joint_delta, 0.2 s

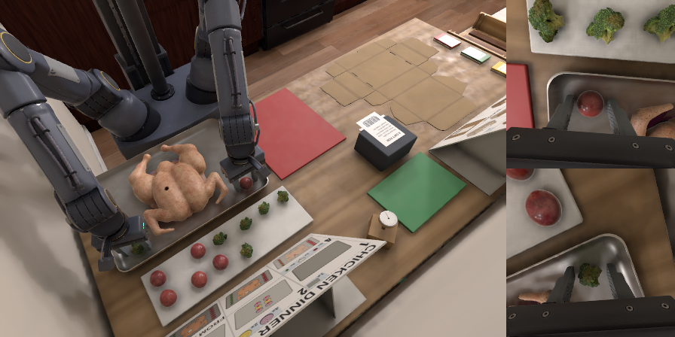R joints 3 33 -10 95 -19 49 20, 484 -307 18, 0 0 -100, -34 -94 0, 47. L joints -35 49 -17 90 -7 50 27, 485 29 19, 0 0 -100, -1 -100 0, 49. Torso joints 492. Base. Camera 904 -173 742, -50 28 -82, 56 82 -7

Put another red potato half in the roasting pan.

R497494500498501509500500 L499498500499500503500500 B500500500
